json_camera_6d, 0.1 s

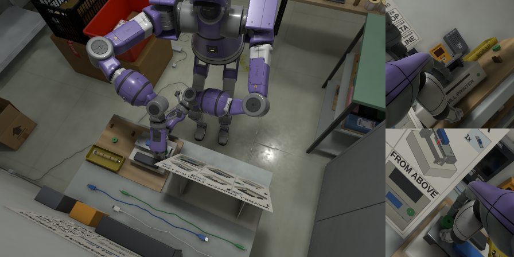R -121 98 1055, 6 44 89, -15 89 -43, 18, tips 15 24 125, 15 69 126, 7 44 65, -10 43 57. L -136 27 1156, -31 74 60, 62 -33 71, 60, tips 15 -10 124, 24 -84 125, 6 -85 125, -10 -40 66. Base. Camera 1086, -6 -45 -89
{"right": {"position": [-0.121, 0.098, 1.055], "rotation": [0.987, 0.110, -0.120, -0.152, 0.889, -0.432], "gripper": 0.018, "thumb": [0.015, 0.024, 0.125], "index": [0.015, 0.069, 0.126], "middle": [0.007, 0.044, 0.065], "ring": [-0.010, 0.043, 0.057]}, "left": {"position": [-0.136, 0.027, 1.156], "rotation": [-0.726, -0.591, 0.351, 0.616, -0.331, 0.715], "gripper": 0.060, "thumb": [0.015, -0.010, 0.124], "index": [0.024, -0.084, 0.125], "middle": [0.006, -0.085, 0.125], "ring": [-0.010, -0.040, 0.066]}, "base": [0.000, 0.000, 0.000]}

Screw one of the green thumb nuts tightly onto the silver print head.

{"right": {"position": [-0.121, 0.098, 1.054], "rotation": [0.972, -0.229, 0.045, 0.224, 0.868, -0.444], "gripper": 0.019, "thumb": [0.015, 0.023, 0.125], "index": [0.015, 0.071, 0.126], "middle": [0.006, 0.044, 0.071], "ring": [-0.010, 0.042, 0.062]}, "left": {"position": [-0.136, 0.028, 1.157], "rotation": [-0.727, -0.591, 0.351, 0.616, -0.333, 0.714], "gripper": 0.059, "thumb": [0.015, -0.010, 0.124], "index": [0.024, -0.085, 0.125], "middle": [0.006, -0.084, 0.125], "ring": [-0.010, -0.040, 0.066]}, "base": [0.000, 0.000, 0.000]}
